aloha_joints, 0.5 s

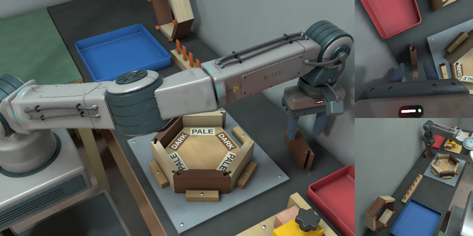R joints -120 -73 -99 51 -70 94 -78, 616 -385 77, 1 0 -100, -93 36 0, 50. Torso joints 398. Camera 118 -742 654, 34 65 -68, 86 -51 -7
[-2.101, -1.266, -1.734, 0.895, -1.228, 1.634, -1.366, 0.46, 0.398]

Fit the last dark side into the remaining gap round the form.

[-2.090, -1.280, -1.819, 0.971, -1.195, 1.538, -1.330, 0.46, 0.397]
